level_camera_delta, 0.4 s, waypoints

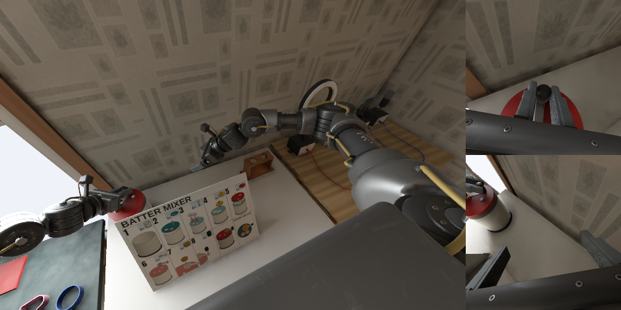R -142 518 459, -71 69 15, 20 0 98, 110. L -420 572 339, 15 61 78, 98 0 -19, 21. Base. Camera 742, 0 74 68, 100 0 0

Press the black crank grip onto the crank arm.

R499501502500500499500 L500507499497500500479 B500500500
